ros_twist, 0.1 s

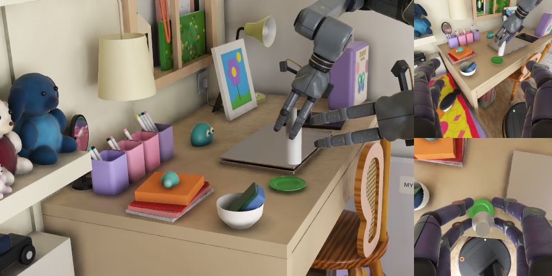R 447 -355 169, 34 -27 -90, -62 -78 0, 31, tips 22 -25 176, 22 25 176, -22 28 176, -22 -27 176. L 519 73 300, 11 -93 -36, -99 -11 -2, 151, tips 22 88 176, 22 -88 176, -22 -88 176, -22 88 176. Camera 1165 1030 649, -32 -90 -31, -94 35 -4

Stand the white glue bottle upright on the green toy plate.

right_twist: {linear: {x: -0.003, y: 0.024, z: -0.057}, angular: {x: 0.00, y: 0.00, z: 0.00}}
right_gripper: {position: 0.031}
right_thumb: {thumb_x: 0.000, thumb_y: 0.000, thumb_z: 0.000}
right_index: {index_x: 0.000, index_y: 0.000, index_z: 0.000}
right_middle: {middle_x: 0.000, middle_y: 0.000, middle_z: 0.000}
right_ring: {ring_x: 0.000, ring_y: 0.010, ring_z: 0.000}
left_twist: {linear: {x: 0.000, y: 0.000, z: 0.000}, angular: {x: 0.00, y: 0.00, z: 0.00}}
left_gripper: {position: 0.151}
left_thumb: {thumb_x: 0.000, thumb_y: 0.000, thumb_z: 0.000}
left_index: {index_x: 0.000, index_y: 0.000, index_z: 0.000}
left_middle: {middle_x: 0.000, middle_y: 0.000, middle_z: 0.000}
left_ring: {ring_x: 0.000, ring_y: 0.000, ring_z: 0.000}
